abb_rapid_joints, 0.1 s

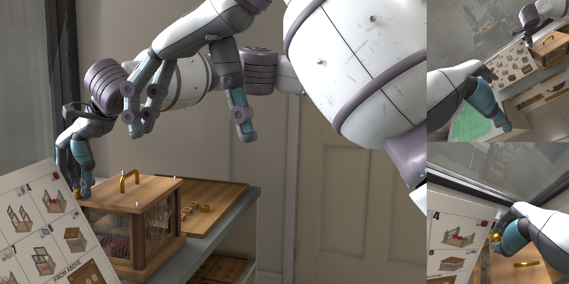R joints 124 -4 -93 67 62 -94 95, 838 226 191, -3 1 -100, 89 -45 -3, 27, tips 21 34 153, 34 82 155, 9 82 155. L joints 12 79 65 120 90 -103 19, 459 546 410, 0 1 -100, -100 2 0, 119, tips 21 14 152, 30 -130 154, 6 -130 154. Torso joints 427. Base. Camera 230 1171 543, 30 -93 -23, -95 -31 0
T_ROB_R: MoveAbsJ [124.3,-3.6,-92.9,66.6,61.9,-93.6,95.4], vmax, fine, tool0;
T_ROB_R: g_MoveTo 27.2;
T_ROB_R: Set_thumb [21.1,34.1,153.3];
T_ROB_R: Set_index [34.2,81.8,155.1];
T_ROB_R: Set_middle [9.4,81.7,154.8];
T_ROB_L: MoveAbsJ [11.6,78.6,65.0,120.5,90.2,-102.7,19.5], vmax, fine, tool0;
T_ROB_L: g_MoveTo 119.0;
T_ROB_L: Set_thumb [21.4,13.5,151.9];
T_ROB_L: Set_index [29.9,-129.6,153.6];
T_ROB_L: Set_middle [5.8,-130.1,154.5];
Set_torso [427.1];
Set_base [0.0,0.0,0.0];

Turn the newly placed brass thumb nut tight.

T_ROB_R: MoveAbsJ [123.8,1.6,-92.1,72.7,61.7,-83.1,80.1], vmax, fine, tool0;
T_ROB_R: g_MoveTo 27.5;
T_ROB_R: Set_thumb [21.3,34.0,153.3];
T_ROB_R: Set_index [33.6,80.3,155.1];
T_ROB_R: Set_middle [9.4,81.3,154.4];
T_ROB_L: MoveAbsJ [11.5,78.7,65.0,120.5,90.2,-102.7,19.5], vmax, fine, tool0;
Set_base [0.0,0.1,0.0];
